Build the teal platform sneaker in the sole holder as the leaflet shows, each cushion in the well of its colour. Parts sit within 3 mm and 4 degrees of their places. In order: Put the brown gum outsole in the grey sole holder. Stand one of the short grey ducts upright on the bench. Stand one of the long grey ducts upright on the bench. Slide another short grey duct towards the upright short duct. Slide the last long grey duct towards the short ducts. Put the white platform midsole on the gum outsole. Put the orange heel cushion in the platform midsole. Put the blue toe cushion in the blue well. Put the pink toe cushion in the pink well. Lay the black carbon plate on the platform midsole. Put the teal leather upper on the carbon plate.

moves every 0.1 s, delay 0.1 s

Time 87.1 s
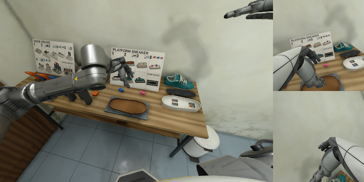C546 R584517359458530586589496545104t509490633i525612635m507613635r489613631e644558281 L488591356540591496492499400059t512487634i526412635m507411636r489456571e384573303

B480448506
B483453505
B485458505
B487464504
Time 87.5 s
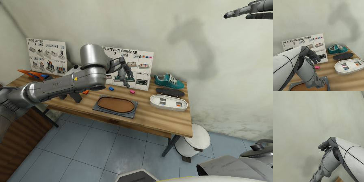C546 R584517359458530586589496545104t509490633i525612635m507613635r489613631e641558281 L488591356540591496492499400059t512487634i526412635m507411636r489456571e382573304

B489472503
B492479502
B495486502
hold
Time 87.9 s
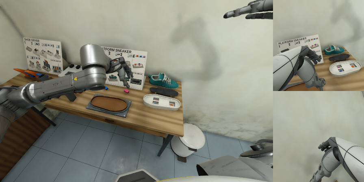C546 R584517359458530586589496545104t509490633i525612635m507613635r489613631e643557281 L487591356540591496492499400059t512487634i526412635m507411636r489456571e383573303

hold
hold
hold
hold
